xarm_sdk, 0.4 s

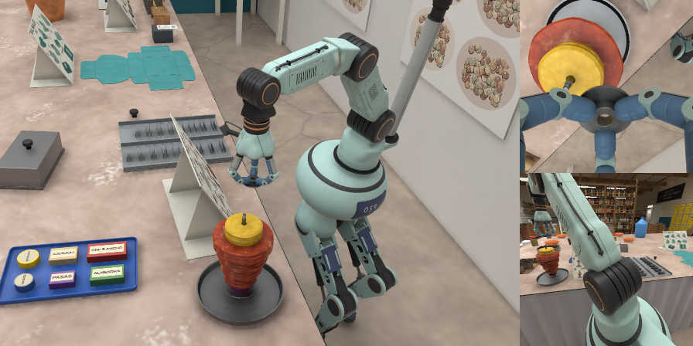R 103 -573 341, 0 1 -100, 16 99 1, 18, tips 0 -18 132, 15 8 132, -15 7 132. Base. Camera 904 -1190 1060, -65 51 -56, 59 81 6
arm.set_servo_cartesian([103.5, -572.8, 341.2, 179.5, 0.0, 170.5])
arm.set_gripper_position(110)
arm.move_thumb(0.0, -18.2, 131.8)
arm.move_index(15.1, 7.5, 132.0)
arm.move_middle(-14.8, 7.3, 131.7)
base.move(0.0, 0.0, 0.0)

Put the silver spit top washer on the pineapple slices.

arm.set_servo_cartesian([101.3, -572.1, 342.0, 179.5, 0.2, 170.5])
arm.set_gripper_position(21)
arm.move_thumb(0.0, -13.2, 128.9)
arm.move_index(11.1, 3.6, 129.0)
arm.move_middle(-11.5, 3.7, 128.9)
base.move(22.2, -6.6, 0.0)
